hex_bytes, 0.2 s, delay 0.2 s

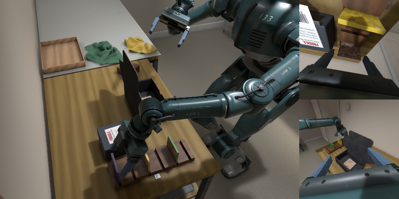R 74 447 813, -40 35 -85, -91 -27 32, 110. L -80 639 387, -46 87 -19, 37 -1 -93, 89. Base. Camera 725, 2 70 72, 100 -3 0

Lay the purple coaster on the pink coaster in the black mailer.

8008008008008008000008147FE83680A80A8095AD800800800
